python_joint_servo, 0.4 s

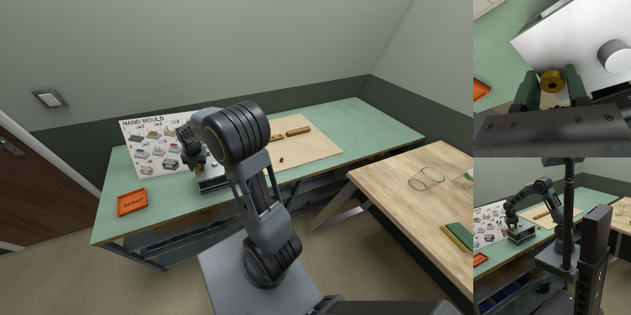R joints -10 22 107 0 51 35, 488 73 135, -1 0 -100, -44 -90 0, 39. Torso joints 529. Base. Head -28 48. Camera 10 129 696, 59 -31 -74, -47 -88 0
arm.servo_j([-0.167, 0.390, 1.869, 0.003, 0.891, 0.619])
arm.gripper.move(0.039)
torso.move(0.529)
base.move(0.000, 0.000, 0.000)
head.move(-0.489, 0.836)

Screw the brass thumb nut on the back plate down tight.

arm.servo_j([-0.167, 0.388, 1.872, 0.002, 0.888, -0.316])
